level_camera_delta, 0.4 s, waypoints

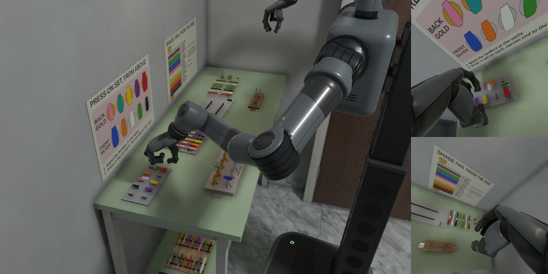R 294 438 1566, 1 100 0, -75 0 66, 22, tips 17 28 124, 25 66 125, 6 66 124, -13 40 66. L -146 704 937, 1 100 1, 100 -1 -2, 17, tips 17 -23 108, 26 -69 109, 6 -44 75, -13 -40 66. Base. Camera 790, 0 54 84, 100 0 0

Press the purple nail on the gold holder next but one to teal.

R500500500500500500501t500499500i500500500m500500500r500500500 L457518451499498501499t500500500i500500500m500500499r500500499 B500500501
